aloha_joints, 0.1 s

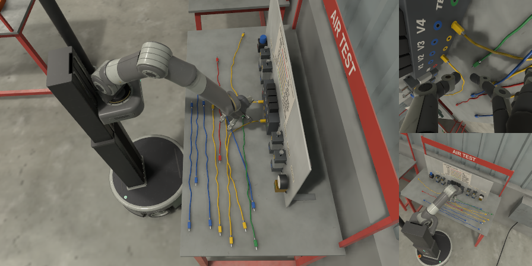R joints 45 46 24 108 32 28 86, 641 -116 110, 40 38 -83, -82 -27 -51, 20, tips 0 -23 176, 30 125 156, 0 20 178, -30 125 157. Torso joints 871. Base. Camera 343 -923 1368, 3 50 -87, 97 -21 -8
[0.781, 0.799, 0.419, 1.876, 0.567, 0.484, 1.503, 0.13, 0.000, -0.023, 0.176, 0.030, 0.125, 0.156, 0.000, 0.020, 0.178, -0.030, 0.125, 0.157, 0.871, 0.000, 0.000, 0.000]

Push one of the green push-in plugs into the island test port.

[0.671, 0.808, 0.304, 1.807, 0.521, 0.625, 1.655, 0.13, 0.000, -0.023, 0.176, 0.030, 0.126, 0.156, 0.000, 0.020, 0.178, -0.030, 0.125, 0.156, 0.871, 0.000, 0.000, 0.000]
